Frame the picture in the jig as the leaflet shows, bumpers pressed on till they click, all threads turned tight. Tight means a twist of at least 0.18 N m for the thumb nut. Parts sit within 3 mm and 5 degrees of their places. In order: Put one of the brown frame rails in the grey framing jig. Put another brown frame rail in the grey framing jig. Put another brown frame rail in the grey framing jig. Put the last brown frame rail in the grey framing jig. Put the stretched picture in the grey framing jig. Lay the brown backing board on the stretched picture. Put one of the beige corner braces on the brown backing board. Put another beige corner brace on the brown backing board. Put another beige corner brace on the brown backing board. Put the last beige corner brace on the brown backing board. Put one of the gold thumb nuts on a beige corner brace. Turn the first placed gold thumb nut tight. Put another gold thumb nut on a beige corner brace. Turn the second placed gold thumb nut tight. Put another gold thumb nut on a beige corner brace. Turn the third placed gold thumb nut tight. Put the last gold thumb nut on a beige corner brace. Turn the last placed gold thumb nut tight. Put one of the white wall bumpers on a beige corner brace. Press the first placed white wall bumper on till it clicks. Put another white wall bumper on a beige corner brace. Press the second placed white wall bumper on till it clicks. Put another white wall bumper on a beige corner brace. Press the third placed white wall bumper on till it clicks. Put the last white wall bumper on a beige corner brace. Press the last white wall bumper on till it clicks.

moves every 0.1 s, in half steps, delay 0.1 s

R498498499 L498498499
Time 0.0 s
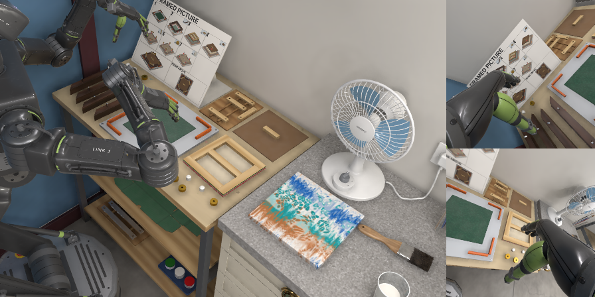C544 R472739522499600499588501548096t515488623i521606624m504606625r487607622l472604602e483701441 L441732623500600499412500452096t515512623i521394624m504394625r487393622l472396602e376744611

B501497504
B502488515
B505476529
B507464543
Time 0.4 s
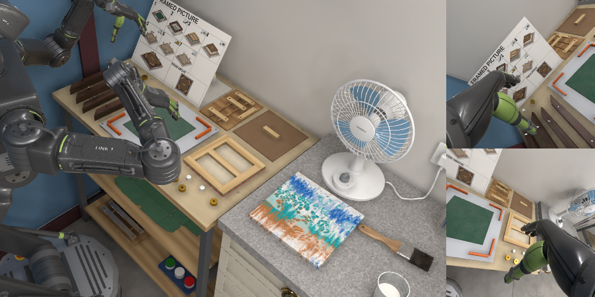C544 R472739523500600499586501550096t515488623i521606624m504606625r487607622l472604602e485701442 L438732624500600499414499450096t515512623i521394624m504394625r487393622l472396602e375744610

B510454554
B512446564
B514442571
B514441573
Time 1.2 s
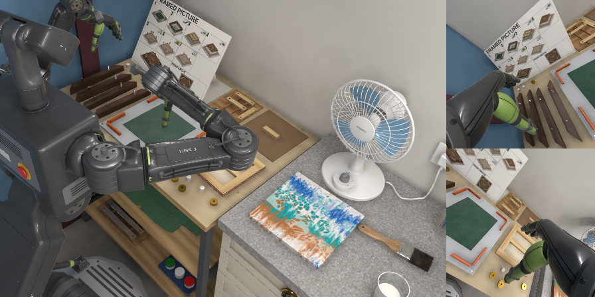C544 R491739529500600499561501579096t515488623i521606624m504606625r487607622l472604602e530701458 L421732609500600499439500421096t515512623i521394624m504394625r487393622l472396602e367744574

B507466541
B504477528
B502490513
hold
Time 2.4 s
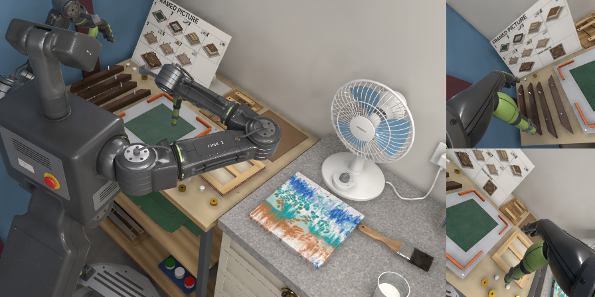C544 R495739532500600499552501585096t515488623i521606624m504606625r487607622l472604602e545701468 L417732604500600499448499415096t515512623i521394624m504394625r487393622l472396602e367744561

R500506497e500508500 L500506497e500508500
R500522497e500524500 L500520497e500522500
R500538497e500538500 L500536497e500538500
R500544497e500546500 L500544497e501546498
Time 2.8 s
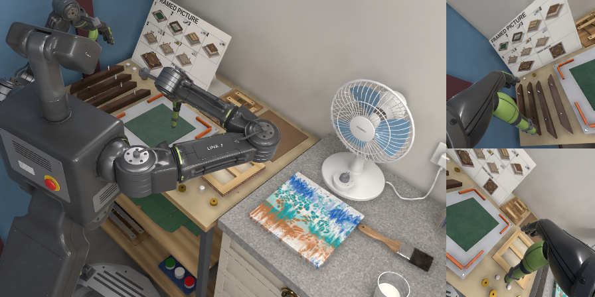C544 R495743532500600499552501585096t515488623i521606624m504606625r487607622l472604602e545704468 L417735604500600499448499415096t515512623i521394624m504394625r487393622l472396602e367746561

R500546497e500548500 L500546497e500546497
R501540498e500542500 L501540498e500540500
R501526498e500532500 L501526498e503530505
L500508497
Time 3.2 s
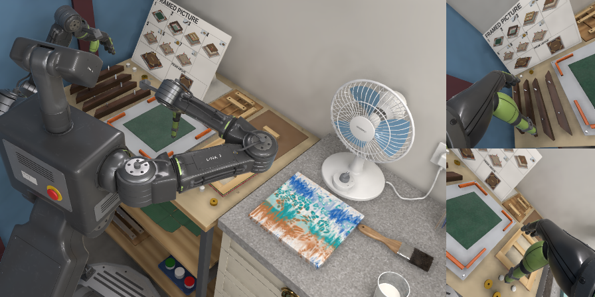C544 R495752532500600499552501585096t515488623i521606624m504606625r487607622l472604602e545713468 L417745604500600499448499415096t515512623i521394624m504394625r487393622l472396602e367756561

hold
hold
hold
hold
hold
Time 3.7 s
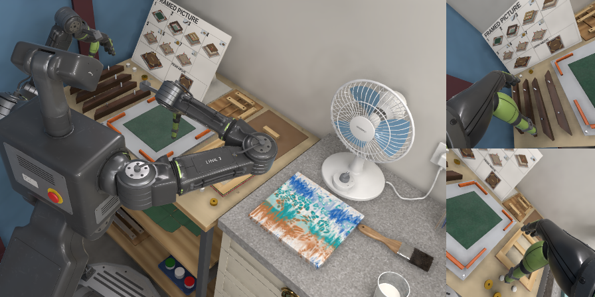C544 R495753532500600499552501585096t515488623i521606624m504606625r487607622l472604602e545715468 L417745604500600499448500415096t515512623i521394624m504394625r487393622l472396602e367758561

Lr500504501
Li501500500m501500500r500524499l501512505
Li502500500m502500500r501557481l505543504
Li502500500r502559455l507562480
Lr502536452l505549456
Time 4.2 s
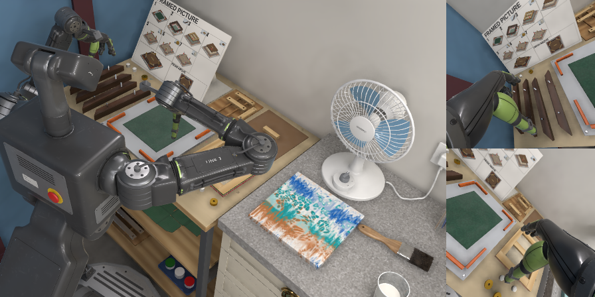C544 R495753532500600499552501585096t515488623i521606624m504606625r487607622l472604602e545715468 L417745604500600499448499415096t515512623i523395624m505394625r488439612l475427609e367758561

Lr501510469l502520458
Ll500502477
Lr501500498l500499493
Lr501500498l500499497e493496502
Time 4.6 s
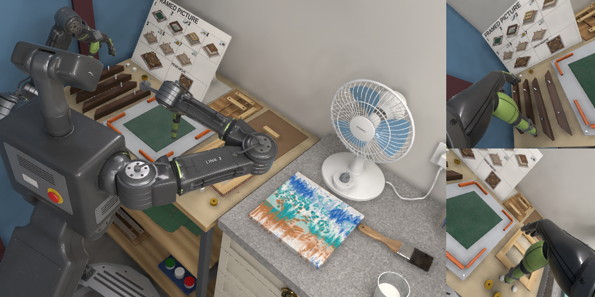C544 R495753532500600499552501585096t515488623i521606624m504606625r487607622l472604602e545715468 L417745604500600499448499415096t515512623i523394624m506394625r490460571l478462562e367758561

Lr500500498e468482505
Lr500500496l501500499e444466506
Le437456506
Le438452504
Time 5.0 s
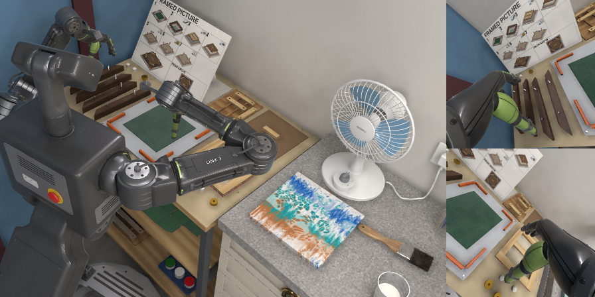C544 R495753532500600499552501585096t515488623i521606624m504606625r487607622l472604602e545715468 L417745604500600499448499415096t515512623i523394624m506394625r490460567l479461560e360754562

Le442450502
Le444448499
Le453446498
Le457446496
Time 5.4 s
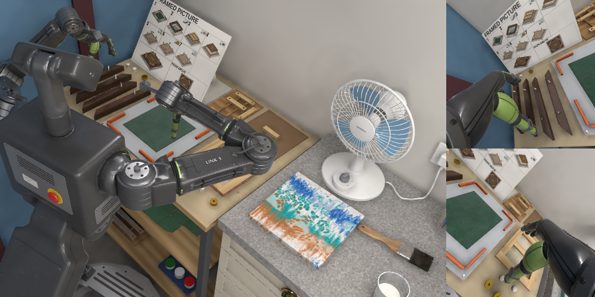C544 R495753532500600499552501585096t515488623i521606624m504606625r487607622l472604602e545715468 L417745604500600499448499415096t515512623i523394624m506394625r490460566l479461560e345740563

Le463448496
Le477466497
R500498497
hold
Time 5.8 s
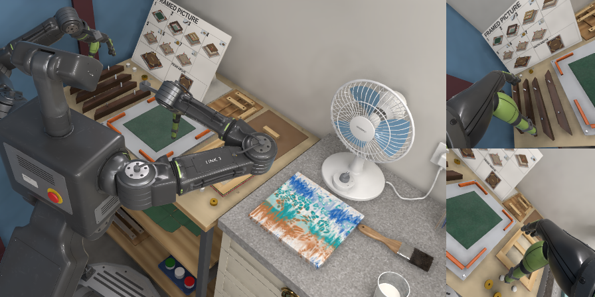C544 R495753532500600499552501585096t515488623i521606624m504606625r487607622l472604602e545715468 L417745604500600499448499415096t515512623i523394624m506394625r490460566l479461560e340733562

hold
L502502497501508498500t500490501i500514501m500511500
L505506497503516500500t500488501i500515501m500512500
L508512496504530501500t500486501i501512500m500512500
L511518496506542499500t500488500i501511500m500512500
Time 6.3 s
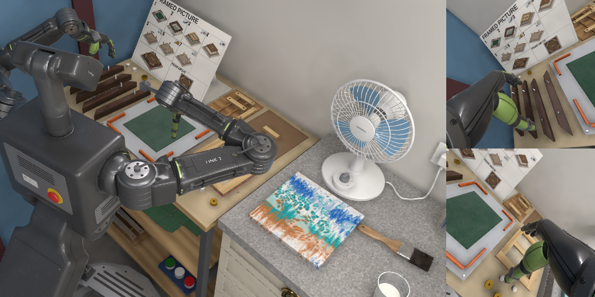C544 R495753532500600499552501585096t515488623i521606624m504606625r487607622l472604602e545715468 L418746604500600500443500418084t515504624i523407626m506403625r490460566l479461560e339733562

L512522497507552501500t500488500i500512500m500512500
L515526497508556499500t500488500i500512500m500512500
L515528497507558498500t500489500i500510500m500512500
L515528497507558498500t500490500i500505500m500505500
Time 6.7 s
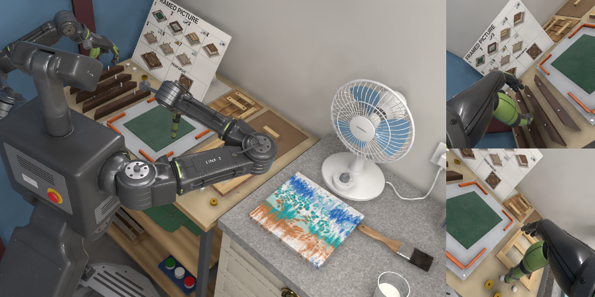C544 R495753532500600499552501585096t515488623i521606624m504606625r487607622l472604602e545715468 L421752604502600505414504449052t515487624i524422625m506419625r490460566l479461560e337736559

L515528497508560496500t500498500i500503500m500505500
L515528497507558495500t500498500m500503500
L515528497507558495500t500498499i500503499m500503499
L515532497507560495500t501488498i499507499m500506498r500500498l500499498
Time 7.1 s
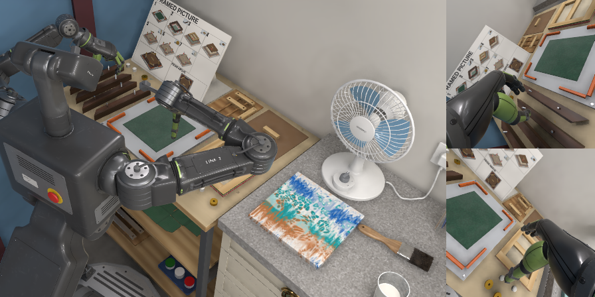C544 R495753532500600499552501585096t515488623i521606624m504606625r487607622l472604602e545715468 L424758604507599508402508485041t515482625i524426625m506425625r490460566l479461560e339739560

L515532497505560494500t500497500i500502500m500502500r500499499l500499500
L515530497505558494500t500491499i500504500m500505500r500499498l500499498
L514530498505558494500t499505501i500496501m500498501r500500501l500500501
L514532498503558492500
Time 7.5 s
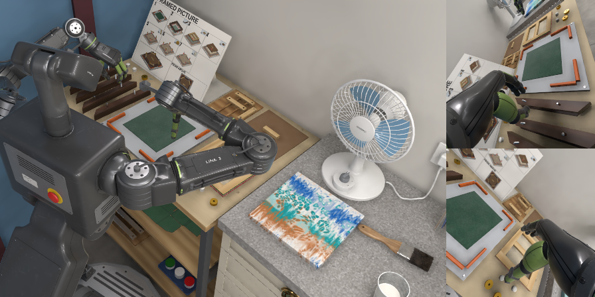C544 R495753532500600499552501585096t515488623i521606624m504606625r487607622l472604602e545715468 L427765604515599507405513528029t515474624i524431625m506430625r490460565l479460559e347744562

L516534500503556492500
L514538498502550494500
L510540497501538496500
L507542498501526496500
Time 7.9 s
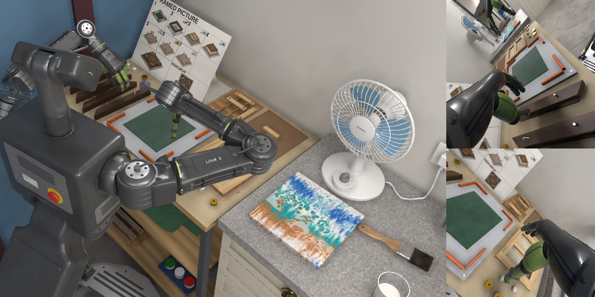C544 R495753532500600499552501585096t515488623i521606624m504606625r487607622l472604602e545715468 L431775604523597500428517567037t515479624i523427626m506428625r490460566l479461559e361746566

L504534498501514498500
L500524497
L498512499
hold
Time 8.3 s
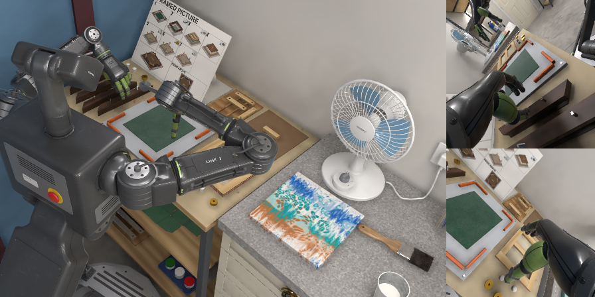C544 R495753532500600499552501585096t515488623i521606624m504606625r487607622l472604602e545715468 L432781604524597498434518573037t515479624i523427626m506428625r490460566l479461559e364748566

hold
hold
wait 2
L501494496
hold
